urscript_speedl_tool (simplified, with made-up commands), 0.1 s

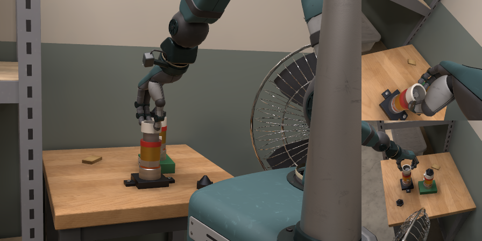R -58 190 967, 0 100 0, -54 0 84, 42, tips 16 18 124, 21 78 125, 4 72 124. Camera 334, 1 19 98, 100 -5 0

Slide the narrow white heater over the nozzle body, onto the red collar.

speedl(in_tool([-0.001, 0.002, 0.048, 0.00, 0.00, 0.00]), a=5)
rq_move(182)
set_thumb([0.000, 0.000, 0.000])
set_index([0.000, 0.000, 0.000])
set_middle([0.000, 0.000, 0.000])
